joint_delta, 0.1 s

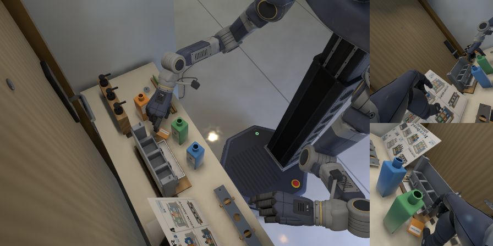R joints 65 30 -71 94 52 -59 -29, 524 -184 89, 16 13 -98, 79 57 20, 36, tips 16 12 113, 15 83 119, 6 43 74, -10 40 66, -21 39 59. L joints 20 18 29 112 67 -104 -54, 438 264 254, 44 -37 -82, -63 53 -57, 26, tips 15 -19 124, 15 -75 125, 6 -43 74, -10 -41 66, -21 -39 60. Torso joints 629. Base. Camera 707 345 1058, -23 -44 -87, -87 49 -1

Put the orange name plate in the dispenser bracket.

R502491494486497511481497t500502501i501498496m500500500r500500500l500500500 L500500500500500500500501t500500500i500500500m500500500r500500500l500500500 B500500500
